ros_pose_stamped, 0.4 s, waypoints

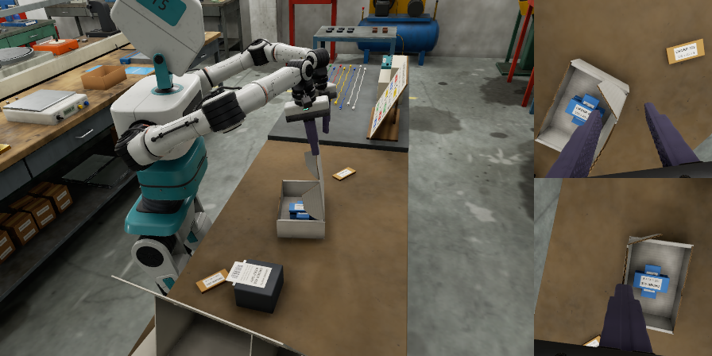R 533 -45 1105, 18 0 -98, -98 0 -18, 0. L 541 149 1073, 2 -6 -100, 79 62 -2, 58. Base. Camera 544 -1125 1700, -13 83 -54, 99 12 -5
right_pose: {position: {x: 0.5335, y: -0.0452, z: 1.1053}, orientation: {x: -0.703, y: 0.705, z: -0.066, w: 0.065}}
right_gripper: {position: 0.0000}
left_pose: {position: {x: 0.5406, y: 0.1492, z: 1.0734}, orientation: {x: 0.436, y: 0.899, z: -0.021, w: 0.024}}
left_gripper: {position: 0.0577}
base: {forward: 0.0000, left: 0.0000, turn_left: 0.000}

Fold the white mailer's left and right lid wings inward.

right_pose: {position: {x: 0.5045, y: -0.0451, z: 1.0609}, orientation: {x: -0.703, y: 0.706, z: -0.063, w: 0.060}}
left_pose: {position: {x: 0.5462, y: 0.1554, z: 1.0777}, orientation: {x: 0.558, y: 0.827, z: -0.031, w: 0.049}}
